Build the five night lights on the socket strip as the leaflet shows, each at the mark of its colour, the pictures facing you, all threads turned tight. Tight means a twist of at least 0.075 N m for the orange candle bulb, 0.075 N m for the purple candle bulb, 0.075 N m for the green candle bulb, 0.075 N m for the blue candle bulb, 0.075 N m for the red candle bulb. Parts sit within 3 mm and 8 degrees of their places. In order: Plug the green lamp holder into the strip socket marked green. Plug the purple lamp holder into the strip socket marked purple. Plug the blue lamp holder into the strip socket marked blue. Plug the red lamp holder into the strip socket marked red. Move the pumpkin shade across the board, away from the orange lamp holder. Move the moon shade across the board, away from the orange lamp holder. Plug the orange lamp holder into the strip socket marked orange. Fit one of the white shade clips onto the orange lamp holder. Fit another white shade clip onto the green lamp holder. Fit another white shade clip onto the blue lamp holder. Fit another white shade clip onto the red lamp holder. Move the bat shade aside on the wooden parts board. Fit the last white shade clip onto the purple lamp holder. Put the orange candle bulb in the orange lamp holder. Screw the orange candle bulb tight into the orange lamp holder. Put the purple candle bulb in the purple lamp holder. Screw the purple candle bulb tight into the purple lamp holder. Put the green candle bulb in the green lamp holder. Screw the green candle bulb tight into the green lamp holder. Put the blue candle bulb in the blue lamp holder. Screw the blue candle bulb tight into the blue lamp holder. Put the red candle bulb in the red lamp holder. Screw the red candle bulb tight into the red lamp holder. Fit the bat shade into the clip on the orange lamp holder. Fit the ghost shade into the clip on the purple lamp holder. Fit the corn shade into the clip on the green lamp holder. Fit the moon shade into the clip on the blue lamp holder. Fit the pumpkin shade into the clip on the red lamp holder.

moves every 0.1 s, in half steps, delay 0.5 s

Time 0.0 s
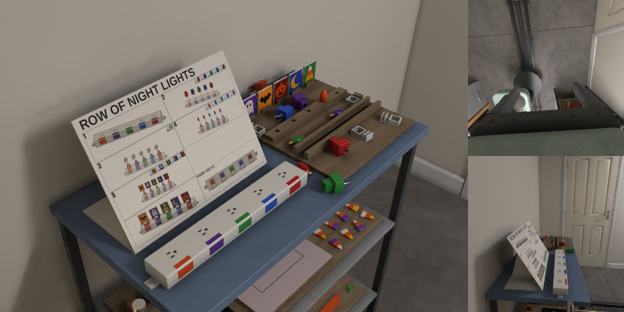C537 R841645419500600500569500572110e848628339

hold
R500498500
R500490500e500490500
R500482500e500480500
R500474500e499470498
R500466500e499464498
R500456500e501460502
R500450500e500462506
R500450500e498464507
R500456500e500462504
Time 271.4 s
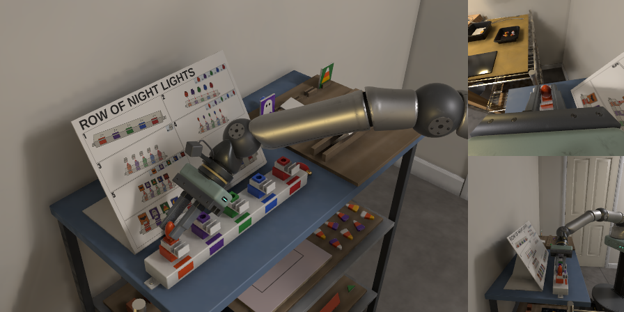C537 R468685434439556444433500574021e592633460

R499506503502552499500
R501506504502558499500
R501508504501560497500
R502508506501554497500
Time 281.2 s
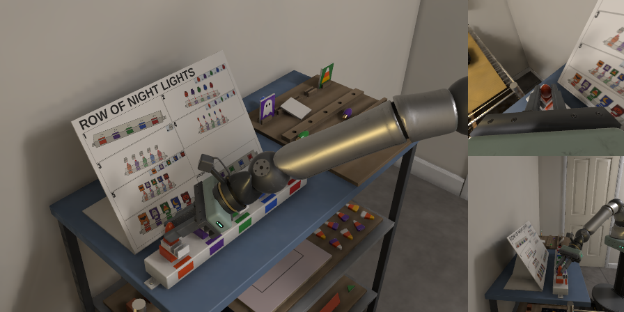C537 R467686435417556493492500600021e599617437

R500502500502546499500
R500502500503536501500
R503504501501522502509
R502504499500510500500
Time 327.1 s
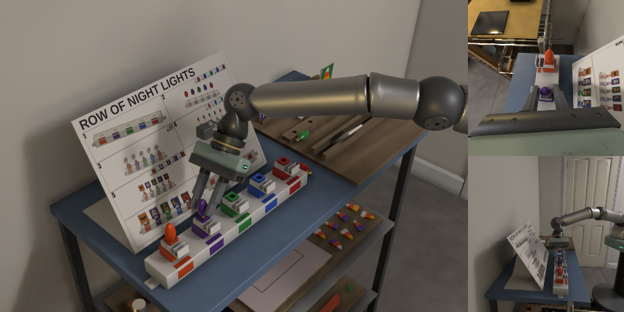C537 R483685449464577447417500556020e593630463

hold
R500502500499510498500
R498502501499522498500
R498502501500538500500e519432450
R499504503500552500500
R499504503502560499500
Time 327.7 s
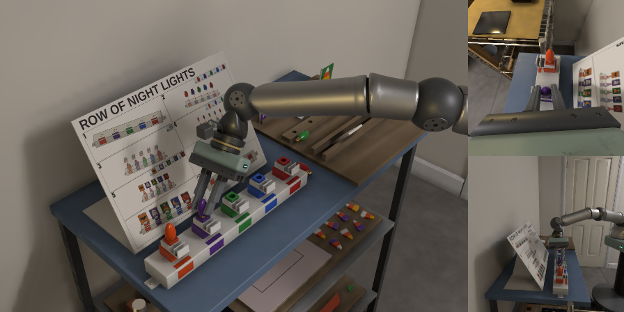C537 R483685449464577447417500556020e592632463

R500504504501564497500
R500504504501566497500
R501504504501566497500e520492413
R501506504499564498500
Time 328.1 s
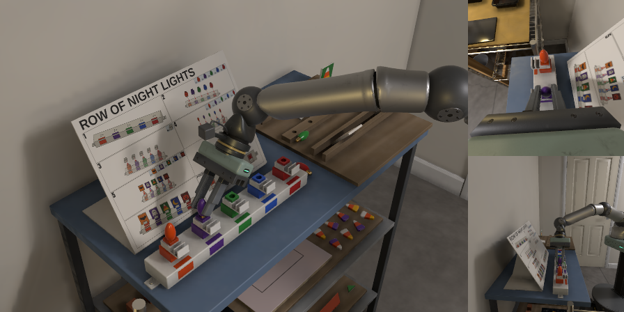C537 R483685449453576455431500572020e595622457

R501506504500564500500
R501506504502566499500
R501506504501566497500
R501504504499566498500
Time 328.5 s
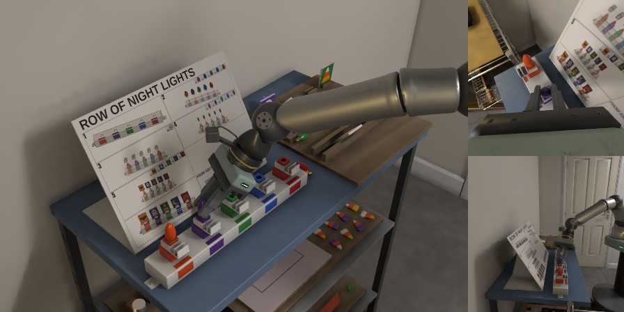C537 R482685450439577479467500594020e601611442

R501504502500566500500
R501504502502562499500
R500504500502558499500
R500504500502544499500
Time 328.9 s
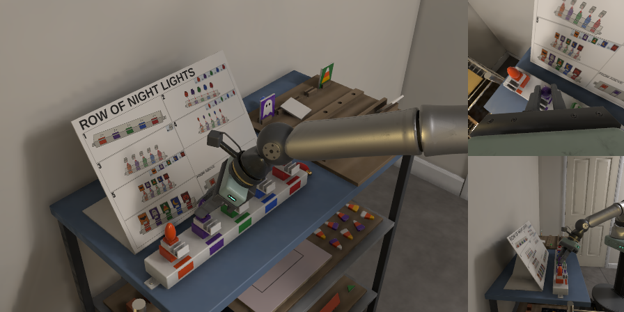C537 R482685451438577514522500598020e604617423

R502504499500528500510
R502504499500514500500
hold
hold
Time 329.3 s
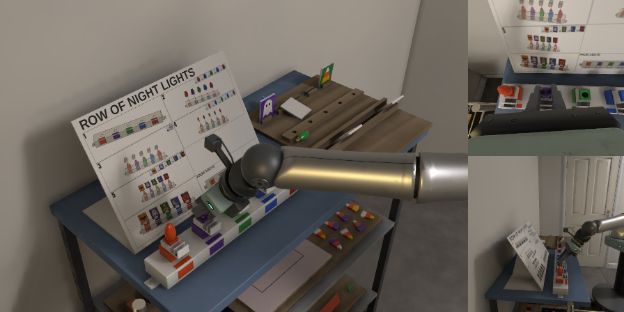C537 R483685452452577541565500576020e602635415

R500500500498498501500
R497500499498488501500
R497498497500472500500e524480456
R499498496500450500500
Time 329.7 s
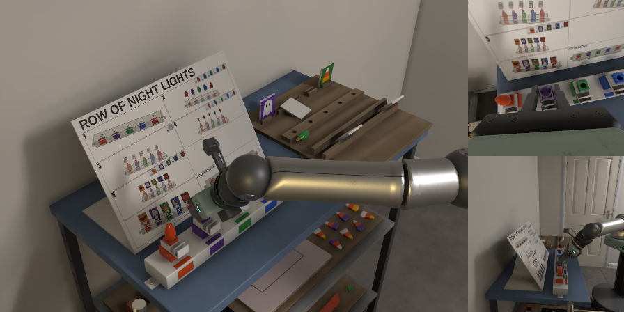C537 R483686452460577550578499563030e597642423

R499498498500432500500
R502502499500426500500
R499504498500426500500e508406548
R499502496500424500500
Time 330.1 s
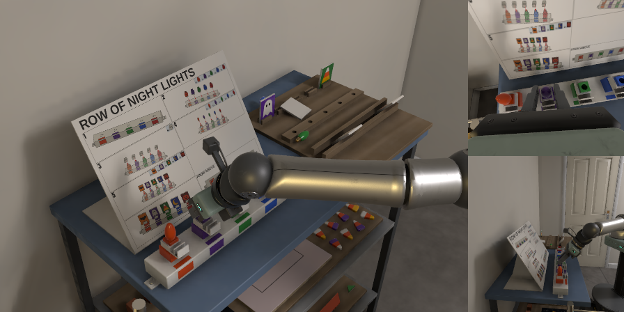C537 R483686451457577547573500568030e598641421

R500498496500424500500
R500496494500420500500
R500498494500414500500e476496608
R501496497500412500500
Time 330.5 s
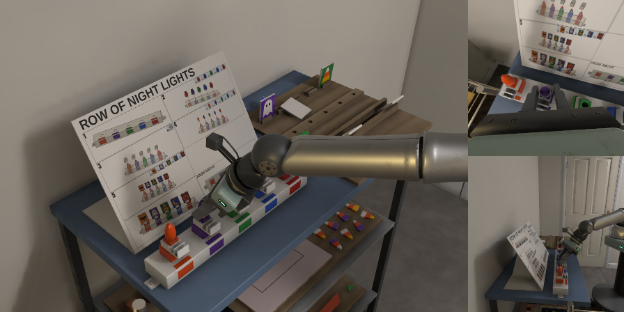C537 R482686451441577524538500593030e604626416

R501498497499414498500
R503500501497424499500
R503502503497442499500
R505502502500464500487
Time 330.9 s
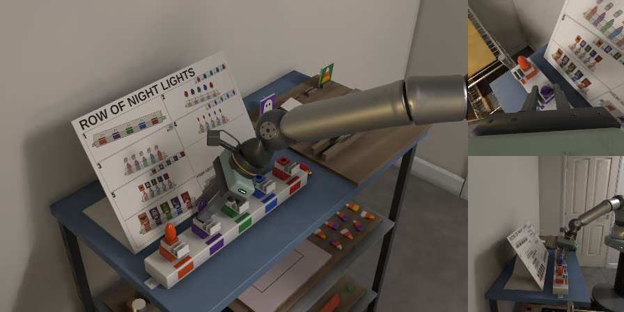C537 R482686450438577483473500596030e602611437

R504504500500484500500
R502502499
hold
hold
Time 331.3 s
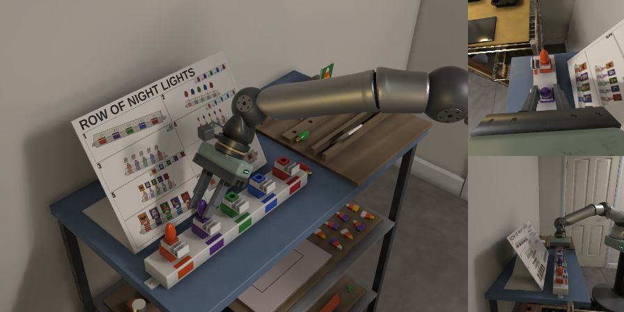C537 R482685449459577451424500565030e595622457

R500502500499500498496
hold
hold
R500502500502508499500
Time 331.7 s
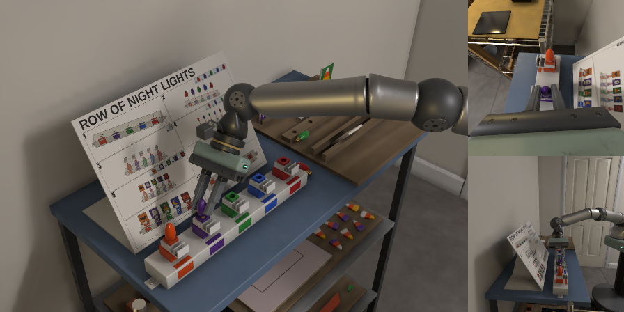C537 R483686449464577447417500556020e592632463

R500502500502520499500
R498502501500538500500
R498502501500552500500
R499502503502560499500e530432428
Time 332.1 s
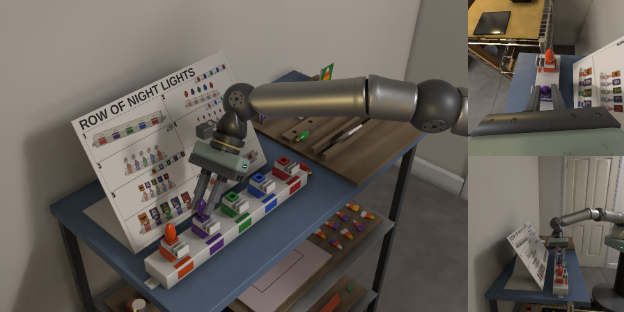C537 R483686449465577446417500556020e592633464

R499502503502564499500
R500502504500566500500
R500504504500566500500
R500504504501566497500
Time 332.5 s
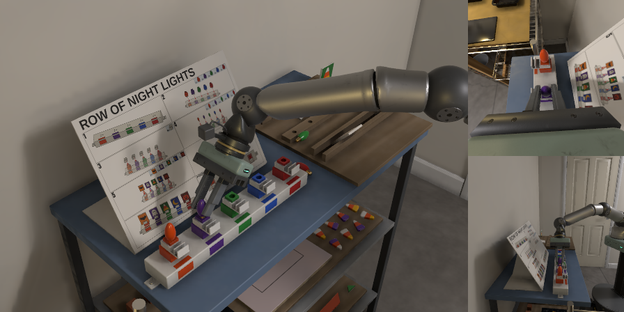C537 R483686449456577453427500568020e595623458

R500504504501566497500e512540399
R500504504500566500500
R500504504500566500500
R499502503502566499500
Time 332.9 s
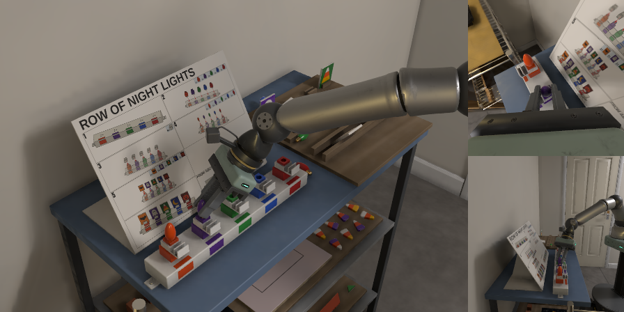C537 R482686450438576482472500596020e601611443

R501502502502564499500
R501502502503562501500
R501502502501558502500
R500502500500544500500
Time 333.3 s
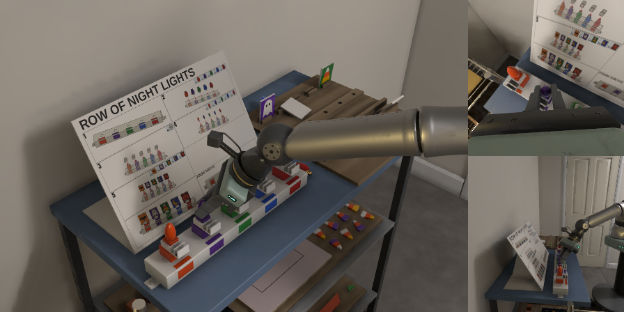C537 R482686451437577510516500599020e604617422

R500502500500528500510
R500502500500514500500
R499502498500502500500
R497500499500486500500
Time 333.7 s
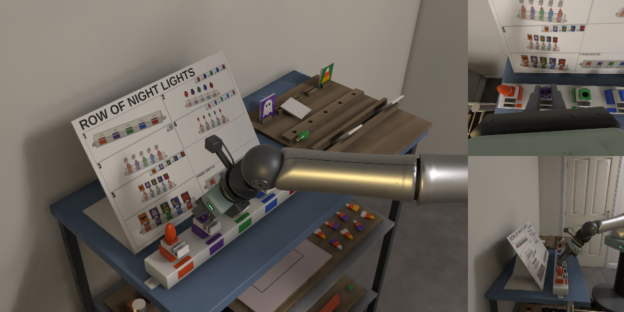C537 R483686451451577542565500576020e602635415

R499500496500470500500e522476453
R499498498500450500500
R497498499500432500500
R499500498500426500500
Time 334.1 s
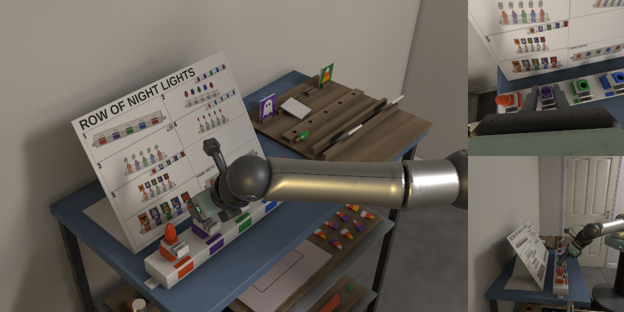C537 R483686452460577550578499563030e597643423

R501502497499426498500e508406548
R500502496499426498500
R500500496500424500500
R500498494500420500500
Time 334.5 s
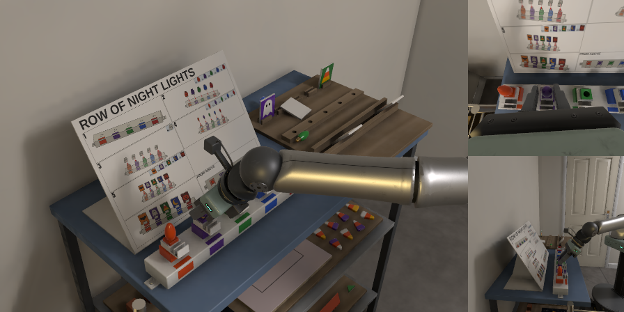C537 R482686451447577536556500583030e601637415

R500496496500414500500
R499496498500412500500e470530604
R499498498498414501500
R503502497497422499500
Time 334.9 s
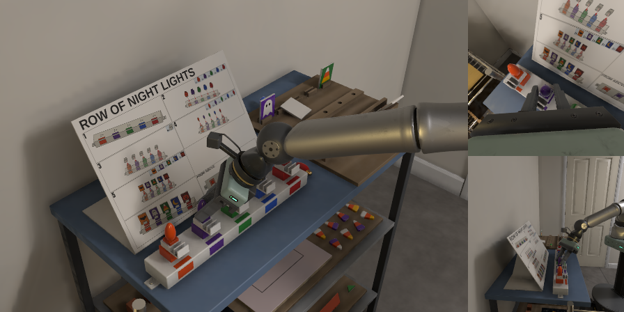C537 R482687450436577502503500600030e604616424

R504502505499444498500
R505502502500464500486
R504502499500482500500
hold
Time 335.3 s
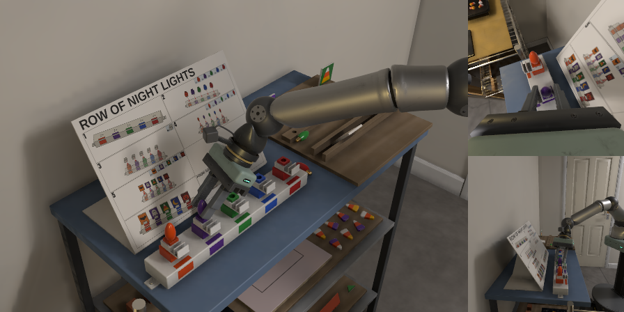C537 R482686449447577464443499582030e599613448

hold
hold
R501502502
hold
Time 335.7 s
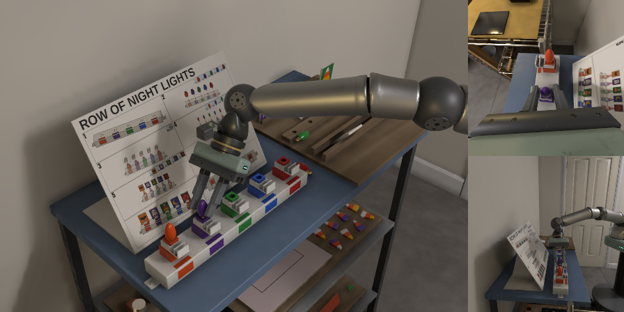C537 R483686449463577448418499557028e593631463

hold
R501502502499510498500
R499502503499524498500
R499502503502540499500
R499502503502552499500
R500502504502560499500e528434429
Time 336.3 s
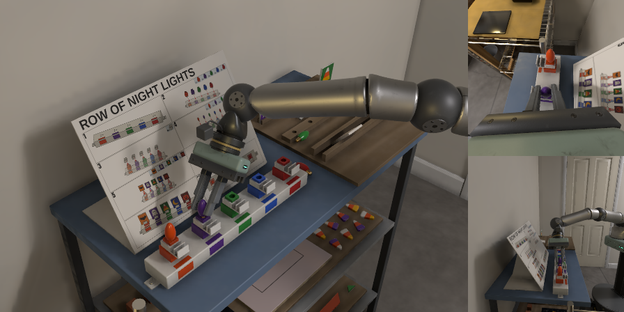C537 R483686449464577446417500555020e592632464

R500502504502564499500
R500504504502564499500
R500504504499564498500
R501504504499566498500
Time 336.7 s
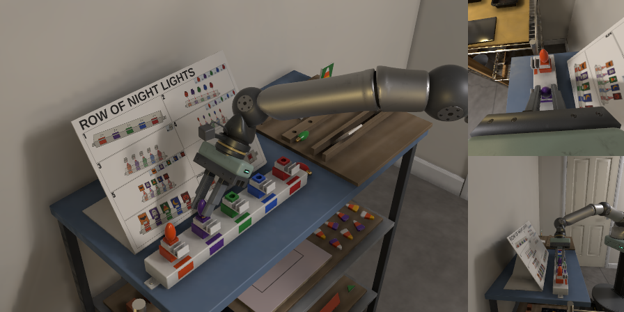C537 R483686449456577453427500569020e595622458

R501504504501566497500
R501504504501566497500e507564401
R501504504500566500500
R501504502502564499500
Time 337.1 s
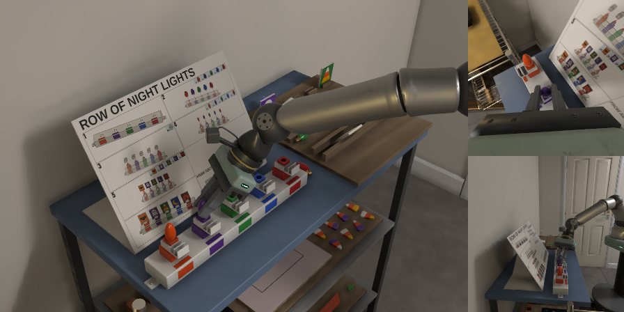C537 R482686450438577483473500596020e601611442

R501504502502564499500
R501502502500562500500
R502502499500558500500
R502504499502544499500
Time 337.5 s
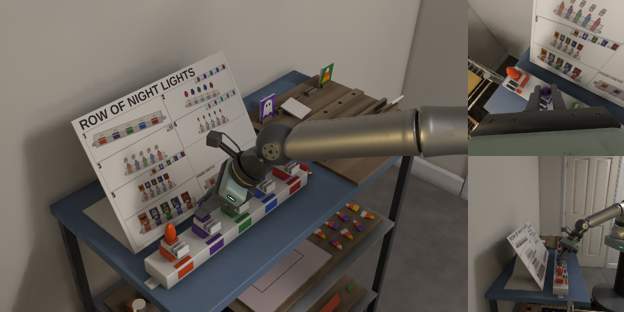C537 R482686451438577514522500597020e604617423

R502504499501528502510
R500504500500514500500
hold
hold
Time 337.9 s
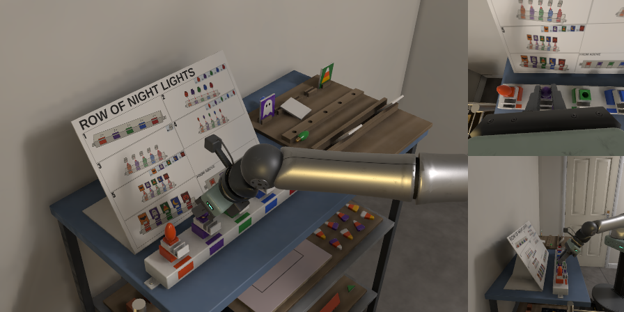C537 R483686452449577539561500580020e602635415

R499498498500496500500
R499498498500486500500
R499500498498472501500
R499500496498450501500e531454447
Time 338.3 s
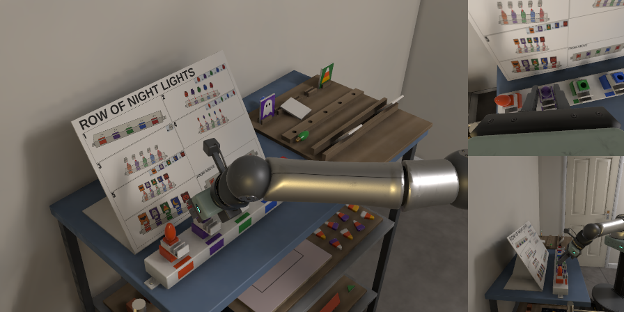C537 R483686452460577550578499563030e597643423

R497500497500432500500
R499500498500426500500
R501500497500426500500
R500500496500426500500
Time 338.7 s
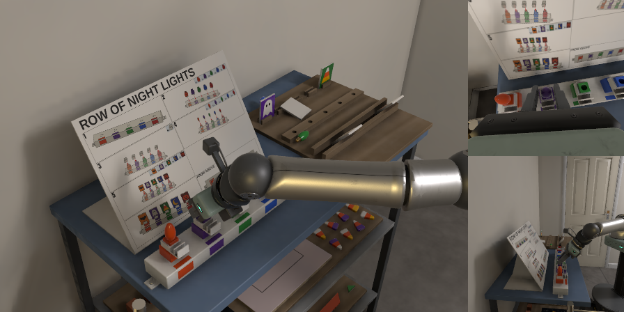C537 R483686452458577549575499566030e598642421

R500500494502424499500
R500498494500420500500e483462610
R500498496499414498500
R501498497500412500500
